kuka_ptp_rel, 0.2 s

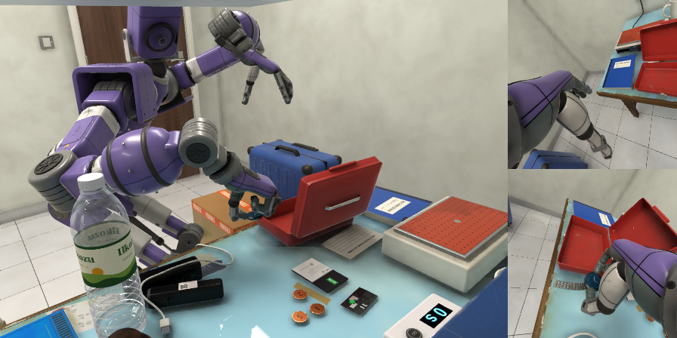R joints 35 69 16 102 89 -74 -15, 480 -407 57, -6 13 -99, 92 40 0, 18, tips 17 24 107, 17 68 108, 7 44 63, -10 42 56. L joints 148 9 -79 103 -104 102 -88, 477 -86 254, 0 0 -100, -100 0 0, 96, tips 15 12 123, 21 -106 124, 4 -106 125, -13 -107 122. Torso joints 251. Camera 589 -1083 416, -15 93 -34, 99 14 -5

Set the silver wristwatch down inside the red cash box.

R: PTP_REL {A1 17.84, A2 -3.58, A3 -16.07, A4 -3.93, A5 -2.30, A6 -2.55, A7 -1.62}
R: GRIP(2.7)
L: PTP_REL {A1 -0.17, A2 0.01, A3 -0.13, A4 0.12, A5 -0.11, A6 -0.08, A7 0.11}
SET_torso({t1 1.4})
